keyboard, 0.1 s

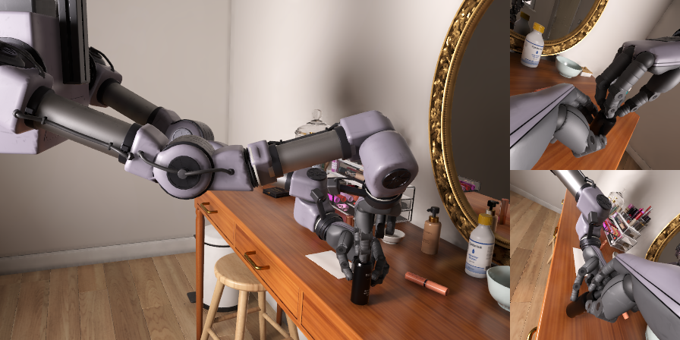R 213 346 803, 0 100 0, 16 0 99, 15, tips 15 33 124, 22 62 125, 5 64 125, -11 40 63, -27 38 57. L 217 396 811, -13 41 -90, -99 0 14, 28, tips 15 -25 124, 22 -68 125, 5 -67 126, -12 -43 56, -28 -40 51. Base. Camera 447, 1 24 97, 100 -4 0

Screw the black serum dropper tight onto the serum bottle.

R> d1 e9 x15 thumb 1 1 0 index 0 -1 0 middle 0 -1 -1 little 0 0 -2 L> x15
